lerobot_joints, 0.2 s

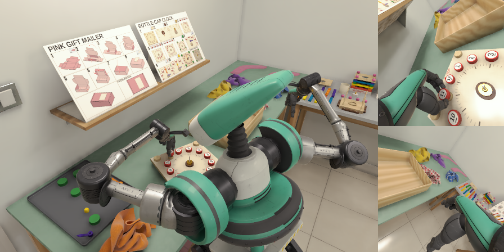R joints 125 138 -67 126 -101 95 -151, 223 -587 207, 1 2 -100, 65 -76 -1, 96, tips 15 -12 123, 21 106 124, 4 106 125, -13 107 122, -28 104 102. L joints 107 34 -89 112 73 -59 33, 500 -45 72, -1 1 -100, -65 76 1, 23, tips 15 -27 124, 24 -65 125, 5 -64 125, -10 -42 56, -22 -42 51. Torso joints 133. Base. Camera -239 528 824, 61 -57 -55, -68 -73 1
{"right_j1.pos": 125.3, "right_j2.pos": 138.5, "right_j3.pos": -67.5, "right_j4.pos": 125.5, "right_j5.pos": -101.0, "right_j6.pos": 95.4, "right_j7.pos": -150.6, "right_grip.pos": 100, "right_thumb_x.pos": 15.0, "right_thumb_y.pos": -12.0, "right_thumb_z.pos": 123.1, "right_index_x.pos": 21.1, "right_index_y.pos": 105.7, "right_index_z.pos": 124.2, "right_middle_x.pos": 4.0, "right_middle_y.pos": 106.3, "right_middle_z.pos": 125.3, "right_ring_x.pos": -12.5, "right_ring_y.pos": 106.7, "right_ring_z.pos": 121.6, "right_little_x.pos": -28.1, "right_little_y.pos": 104.4, "right_little_z.pos": 102.2, "left_j1.pos": 107.3, "left_j2.pos": 33.6, "left_j3.pos": -89.4, "left_j4.pos": 111.5, "left_j5.pos": 72.6, "left_j6.pos": -59.1, "left_j7.pos": 33.4, "left_grip.pos": 24, "left_thumb_x.pos": 15.3, "left_thumb_y.pos": -26.8, "left_thumb_z.pos": 124.3, "left_index_x.pos": 23.6, "left_index_y.pos": -65.4, "left_index_z.pos": 124.8, "left_middle_x.pos": 5.4, "left_middle_y.pos": -63.9, "left_middle_z.pos": 124.9, "left_ring_x.pos": -10.2, "left_ring_y.pos": -42.5, "left_ring_z.pos": 56.1, "left_little_x.pos": -21.8, "left_little_y.pos": -41.6, "left_little_z.pos": 51.1, "t1.pos": 133.2, "forward.pos": 0.0, "left.pos": 0.0, "turn_left.pos": 0.0}

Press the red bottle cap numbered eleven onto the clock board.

{"right_j1.pos": 125.3, "right_j2.pos": 138.5, "right_j3.pos": -67.5, "right_j4.pos": 125.5, "right_j5.pos": -101.0, "right_j6.pos": 95.3, "right_j7.pos": -150.6, "right_grip.pos": 100, "right_thumb_x.pos": 14.9, "right_thumb_y.pos": -12.0, "right_thumb_z.pos": 123.1, "right_index_x.pos": 21.1, "right_index_y.pos": 105.6, "right_index_z.pos": 124.2, "right_middle_x.pos": 3.9, "right_middle_y.pos": 106.3, "right_middle_z.pos": 125.3, "right_ring_x.pos": -12.6, "right_ring_y.pos": 106.7, "right_ring_z.pos": 121.6, "right_little_x.pos": -28.2, "right_little_y.pos": 104.3, "right_little_z.pos": 102.2, "left_j1.pos": 107.2, "left_j2.pos": 33.6, "left_j3.pos": -89.5, "left_j4.pos": 111.6, "left_j5.pos": 72.3, "left_j6.pos": -59.0, "left_j7.pos": 33.4, "left_grip.pos": 9, "left_thumb_x.pos": 16.6, "left_thumb_y.pos": -51.8, "left_thumb_z.pos": 116.3, "left_index_x.pos": 22.0, "left_index_y.pos": -54.6, "left_index_z.pos": 121.3, "left_middle_x.pos": 5.4, "left_middle_y.pos": -51.4, "left_middle_z.pos": 119.5, "left_ring_x.pos": -10.3, "left_ring_y.pos": -42.8, "left_ring_z.pos": 56.0, "left_little_x.pos": -21.3, "left_little_y.pos": -41.6, "left_little_z.pos": 51.0, "t1.pos": 133.2, "forward.pos": 0.0, "left.pos": 0.0, "turn_left.pos": 0.0}
